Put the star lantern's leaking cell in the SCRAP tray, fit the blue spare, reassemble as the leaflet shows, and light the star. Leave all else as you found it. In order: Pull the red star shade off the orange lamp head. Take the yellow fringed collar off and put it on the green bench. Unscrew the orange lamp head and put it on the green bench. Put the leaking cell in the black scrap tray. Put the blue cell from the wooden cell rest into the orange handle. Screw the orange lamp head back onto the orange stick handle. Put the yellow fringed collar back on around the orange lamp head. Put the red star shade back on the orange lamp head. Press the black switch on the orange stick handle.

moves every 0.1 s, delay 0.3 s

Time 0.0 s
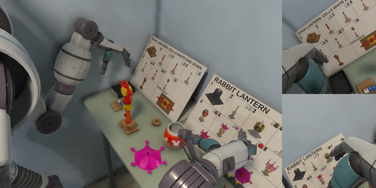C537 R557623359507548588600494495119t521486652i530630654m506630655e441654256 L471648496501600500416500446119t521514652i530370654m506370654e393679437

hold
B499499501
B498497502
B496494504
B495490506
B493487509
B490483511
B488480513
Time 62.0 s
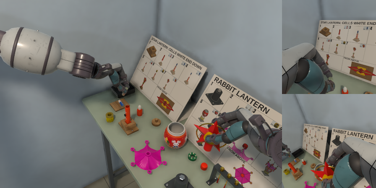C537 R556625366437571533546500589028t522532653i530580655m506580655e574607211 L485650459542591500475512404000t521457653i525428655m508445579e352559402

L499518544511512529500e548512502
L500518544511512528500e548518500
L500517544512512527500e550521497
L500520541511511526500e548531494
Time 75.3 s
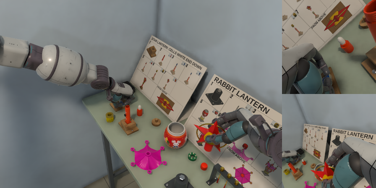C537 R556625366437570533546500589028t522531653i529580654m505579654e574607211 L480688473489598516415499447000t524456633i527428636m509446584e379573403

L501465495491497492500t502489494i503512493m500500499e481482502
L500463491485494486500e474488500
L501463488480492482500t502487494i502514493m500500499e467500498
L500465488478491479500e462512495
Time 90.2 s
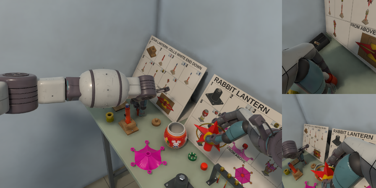C537 R556625366437570533546500589028t522531653i529580654m506580654e574607211 L501686458501600500540499408009t521463653i523421654m509446591e407605388

L500463500500492500500m500500496
L501455499500488500500t503476492m500500496e508481506
L501449499500485501500e511477507
L499446497499484501500t503477492i504523492m500500496e512477506
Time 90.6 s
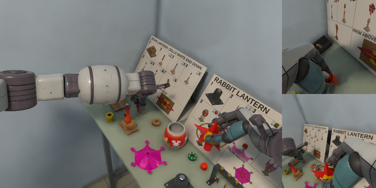C537 R556625366437570533546500589028t522531653i529580654m506580654e574607211 L501677458501600500542500409008t521462653i523421654m509446585e406602390

L495451492499483501500e509483504
L489459483500482501500e502489503
L483472472500481501500t503478493i504522493m500499499e495498502
L478486462499481501500e486493507
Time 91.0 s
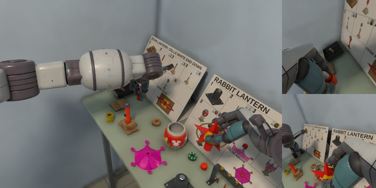C537 R556625366437570533546500589028t522531653i529580654m506580654e574607211 L501659457501600500558500418008t521461653i523421654m509446581e408595392

L476493458499483501500e480471515
L478500465e479465516
L483506475498500501500e482475511
L491510487497506501500e488487506
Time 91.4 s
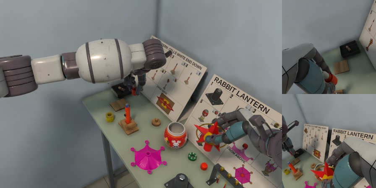C537 R556625366437570533546500589028t522531653i529580654m506580654e574607211 L495647447502600501577499436008t521461653i524421655m509445579e405592394

L497507495498507501500e494489504
Lt503479494i502521493
L500502500
L500500500499500500500
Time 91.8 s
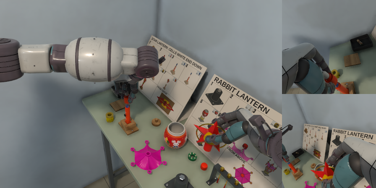C537 R556625366437570533546500589028t522531653i529580654m506580654e574607211 L488648436501600501579500439008t521461653i525421655m509445579e397582399

hold
Lt503480494
L500502500i503520494e501497500
L501504499e502494501
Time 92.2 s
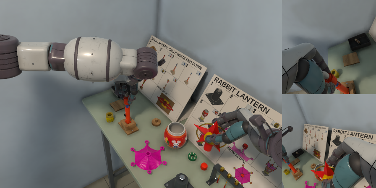C537 R556625366437570533546500589028t522531653i529580654m506580654e574607211 L488649436500600500577500436008t521462653i523421655m509445579e397580400

L501505499e502493501
L500506499e502493501
L500505500t503481494i503519494e502493501
L500505500e502493501
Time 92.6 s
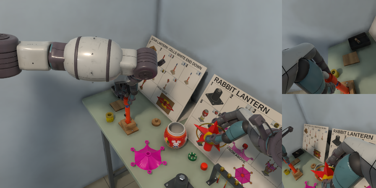C537 R556625366437570533546500589028t522531653i529580654m506580654e574607211 L488650436500600500577500436008t521462653i523421655m509445579e397579400

L500507500t504482494e502494501
L500505500i503518494e502494501
L500504500e502496500
L500506500t502481494i503519493
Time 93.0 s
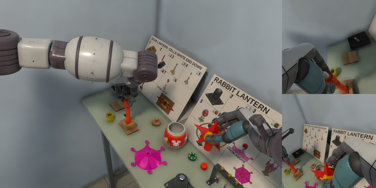C537 R556625366437570533546500589028t522531653i529580654m506580654e574607211 L488652436500600500577500436008t521462653i523421655m509445579e398577400

L500506500t502479493i503521493
L500506500t502478493
L500504500t503476492i504523492
hold
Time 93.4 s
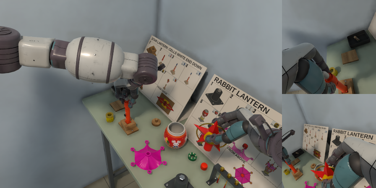C537 R556625366437570533546500589028t522531653i529580654m506580654e574607211 L488654436500600500577500436009t522462653i523421654m509445579e399575400

L500500500
hold
hold
hold
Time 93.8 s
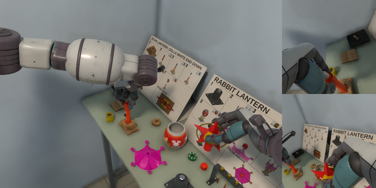C537 R556625366437570533546500589028t522531653i529580654m506580654e574607211 L488656436500600500577500436008t522462653i523421654m509445579e399576400

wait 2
L500500500500512500500
L500501500499525500500t503477493
L499501500499538499500e467486507
L499501500499545499500
L499501500500549499500e453483506
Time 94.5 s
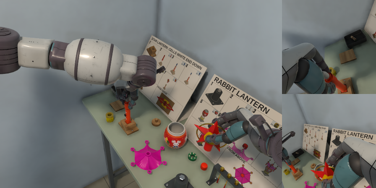C537 R556625366437570533546500589028t522531653i529580654m506580654e574607211 L488656436500600500566500425008t522462653i523421654m509445579e395575401

L500501499499550498500t502478493i503522493
L500501499499551498500e451487502
L500501500499550498500
L500501499499549498500e460489499
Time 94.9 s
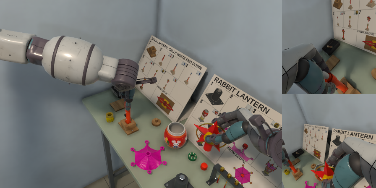C537 R556625366437570533546500589028t522531653i529580654m506580654e574607211 L488656436499600500505500400008t522462653i523421654m509445579e378568403

L500501499498548498500
L500501499498542498500e478487498
L499502500498535498500e490481499
L499502500498531499500
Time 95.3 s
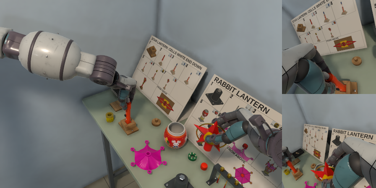C537 R556625366437570533546500589028t522531653i529580654m506580654e574607211 L488656436498600500439499421008t521462653i523421654m509445579e363563403

L500502500498528499500
L500502500498526499500
L499501501499524499500
L499501501499524499500e503507501
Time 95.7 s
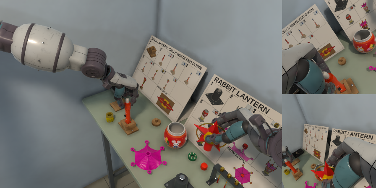C537 R556625366437570533546500589028t522531653i529580654m506580654e574606211 L488655436499600501412499452008t521461653i523421654m509445579e361557403

L500502500499525500500
L501501500499527500500
L500501500498528500500
L500501500498530500500e514526499
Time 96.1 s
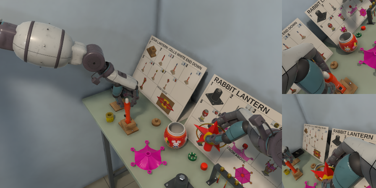C537 R556625366437571533546500589028t522531653i529580654m506580654e574607211 L488655436500600501401500486008t521461653i523421654m509445579e361558403

L500501500499535500500
L501501500499540500500
L501502500499544500500e547516499
L502501500499548501500
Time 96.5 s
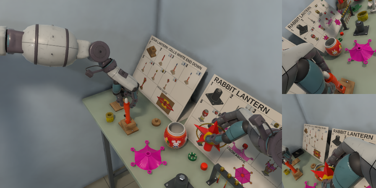C537 R556625366437571533546500589028t522531653i529580654m506580654e574607211 L488656436500600501404500526008t521461653i523421654m509445579e364568403

L502501500499550501500
L502502499499550501500e570503492
L501501500500550502500
L501501500500550502500
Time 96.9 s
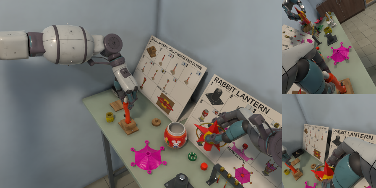C537 R556625366437571533546500589028t522531653i529580654m506580654e574607211 L488656436502600500446500584008t521461653i523421655m509445579e387576402

L501501499500545502500e558496486
L501500499500538502500
L500500500501525502500
L500501500500512502500
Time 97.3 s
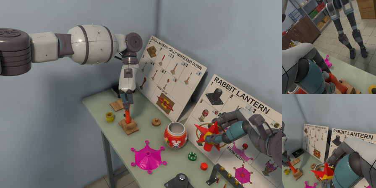C537 R556625366437571533546500589028t522531653i529580654m506580654e574607211 L489656436502600499504500600008t521461653i523421655m509445579e406576398

Lt504479493
hold
hold
Lt502488497i502512497
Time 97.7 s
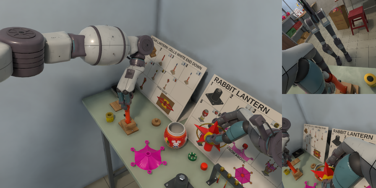C537 R556625366437570533546500589028t522531653i529580654m506580654e574607211 L489656436501600499534500594008t521461653i523421655m509445579e418574395

L500501500501499500500t500499500i500501500
Lt500501500i500499500
L499501500500499500500
Lt500501500
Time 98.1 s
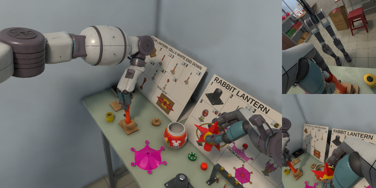C537 R556625366437570533546500589028t522531653i529580654m506580654e574607211 L489656436500600500534500594009t521462653i523420655m509445579e419574395

L500500500500497500500i500499500
L501500500500487500500t500504500i499496500
L500500500500475500500t500508500i499493500m500501506
L498501500500463500500m500502509e462502512
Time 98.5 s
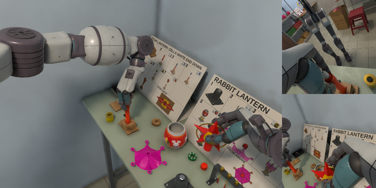C537 R556625366437570533546500589028t522531653i529580654m506580654e574607211 L488656436500600500533500595012t521464653i523419655m509445579e418574395

L498500500500454500500t501504500i500498500m500501509
L498499501500450499500m500500507e436501514
L499500500500449499500m499499504
L499500500500449498500m500500503e431497508
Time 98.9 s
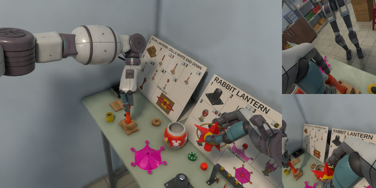C537 R556625366437570533546500589028t522531653i529580654m506580654e574607211 L489656436499600501493499600022t521471653i522412655m509447586e410575398

L500499499500449498500m500499502
L499498499500452498500e441489502
L500499499500455498500
L500500500501461497500e464480500
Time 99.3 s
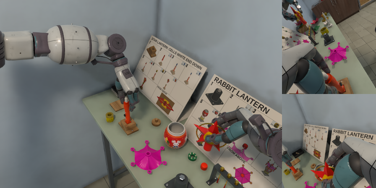C537 R556625366437570533546500589028t522531653i529580654m506580654e574607211 L488656436498600501429498571022t522472653i523412655m509446592e384575402

L500500499501467497500
Rt501524493i500485495 L500499499501471498500
L500501499500472499500e496465502
L500500500500475499500
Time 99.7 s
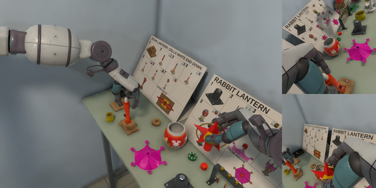C537 R556625366437570533546500589028t522531653i529580654m506580654e574607211 L488656436499600500402499518022t522472653i523413655m509445593e366569403

L500499500501477500500e502474501
L500501499501478500500
L500501500501479500500
L500499501500478500500
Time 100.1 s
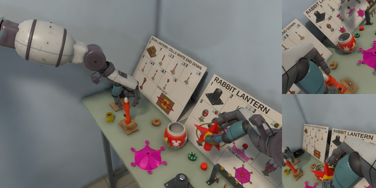C537 R556625366437570533546500589028t521532653i530580654m506580654e574607211 L488656436500600500402500480022t522472653i523413655m509445593e363555403

L500500500500474500500
L500500500501471500500
L500499500501468501500
L500500500501462501500e514514501
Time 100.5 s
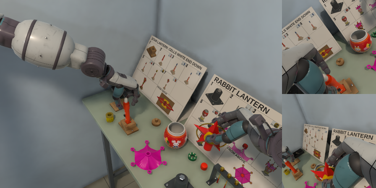C537 R556625366437570533546500589028t521532653i530580654m506580654e574607211 L488656436500600499413499451022t522472653i523413655m509445593e364551403

L501500500501455501500
L501501500501450501500e536512502
L501501500501449502500
Rt503524494 L500500500501449502500e549511499
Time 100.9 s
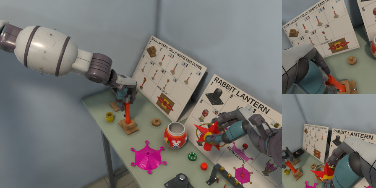C537 R555625366437571533546500589028t521532653i530580654m506580654e574607211 L488656436500600499447499415022t522472653i523413655m509445593e365557404

L500500500501449502500
L500500500501449503500e552515495
L500502498500450503500
L501501498500456503500e543516492
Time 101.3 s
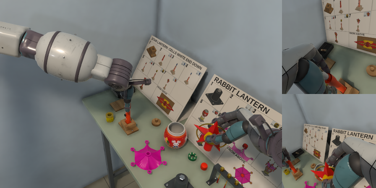C537 R556625366437571533546500589028t521531653i530580654m506580654e574607211 L488656436502600499516499401022t522472653i523413655m509445593e380562404

L500500499499465502500
L500500499499479502500
hold
hold
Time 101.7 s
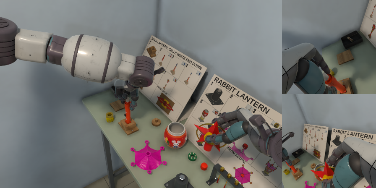C537 R556625366437571533546500589028t521531653i530580654m506580654e574607211 L489656437501600500577499436022t522472653i523413655m509445593e400570401

hold
Li500501500
Lt499497500i500504500
Lt500493500i501508500
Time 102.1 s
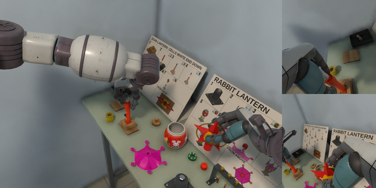C537 R556625366437570533546500589028t521531653i530580654m506580654e574607211 L488656436500600500581500442022t522472653i523413655m509445593e402571400

Lt500490500i501510500
L500500500500501500500t500490500i501506500
Lt500501500i500501500
L500500500500503500500t500495498i501510497m500500498
L499501500500513500500t502486495i503518494m500501496
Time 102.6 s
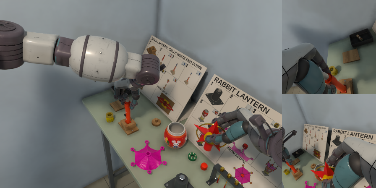C537 R556625366437570533546500589028t521531653i530580654m506580654e574607211 L488656436500600500581500442012t522465653i523420655m509445593e402571400

L499500500500524500500t502478493i504522492e480489505
L499500500500537499500m500500496
L500500500500546499500t502478494i503521493m500500496e461481508
L499501499499550499500m500500496
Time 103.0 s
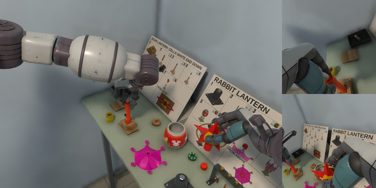C537 R556625366437570533546500589028t521531653i530580654m506580654e574607211 L489656436500600500576500435010t522465653i524423654m509445591e401570401

L500500499499551499500m500500496e452484505
L500500499499551499500
L500500499499551498500m500500496e453488500
L499501500499550498500
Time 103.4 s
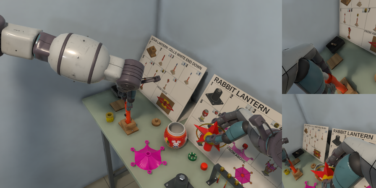C537 R556625366437570533546500589028t521531653i530580654m506580654e574607211 L489656436499600500526500404009t521463653i524423654m509446586e387564403

L499500500498549498500t503479493m500499497e465488498
L499501500498543498500e477486499
L500501500498535498500e490479499
L500501499498531498500
